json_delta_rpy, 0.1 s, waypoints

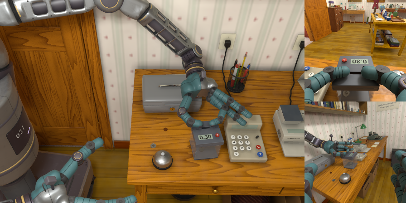R 610 -227 253, 79 61 -7, 60 -79 -9, 202, tips 0 -119 232, 37 116 235, 0 116 235, -37 116 235. L 909 102 135, 26 -93 -26, -96 -27 0, 27, tips 0 29 208, 37 -164 207, 0 -26 211, -37 -164 207. Camera 806 -709 1134, -9 67 -74, 99 15 1

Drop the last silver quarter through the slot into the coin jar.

{"right": {"position": {"x": 0.2, "y": 0.1, "z": 0.0}, "rotation": {"roll": -0.1, "pitch": -0.1, "yaw": -0.2}, "thumb": {"thumb_x": 0.0, "thumb_y": 0.1, "thumb_z": 0.1}, "index": {"index_x": 0.0, "index_y": -0.1, "index_z": 0.1}, "middle": {"middle_x": 0.0, "middle_y": -0.1, "middle_z": 0.1}, "ring": {"ring_x": 0.0, "ring_y": -0.1, "ring_z": 0.1}}, "left": {"position": {"x": -17.7, "y": 1.6, "z": 25.7}, "rotation": {"roll": 4.9, "pitch": 2.8, "yaw": 3.1}, "thumb": {"thumb_x": 0.0, "thumb_y": 0.5, "thumb_z": 0.1}, "index": {"index_x": 0.0, "index_y": -0.3, "index_z": -0.3}, "middle": {"middle_x": 0.0, "middle_y": -0.2, "middle_z": -0.1}, "ring": {"ring_x": 0.0, "ring_y": -0.4, "ring_z": -0.4}}}
